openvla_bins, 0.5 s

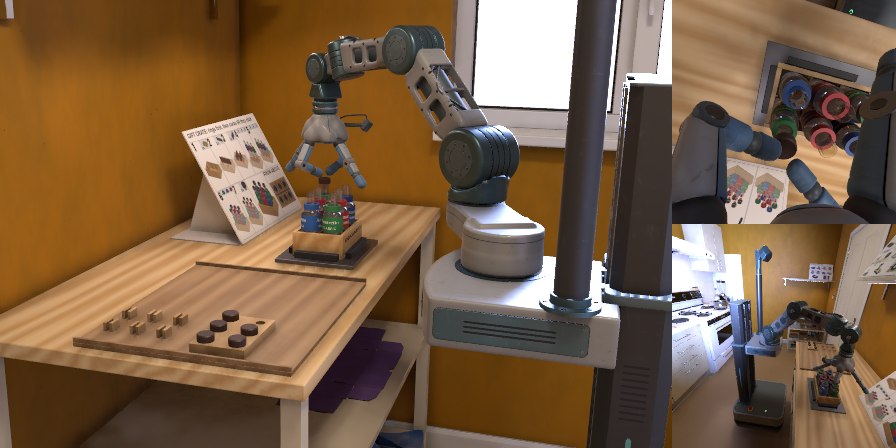R -28 -99 1911, -2 97 25, -73 15 -66, 15, tips 0 -17 127, 124 0 138, 0 17 127, -124 0 138. Base. Camera 1331, 1 -97 -25

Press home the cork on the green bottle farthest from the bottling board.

129 134 130 128 128 128 20 128 129 129 128 128 127 128 127 130 127 128 127 128 128 128
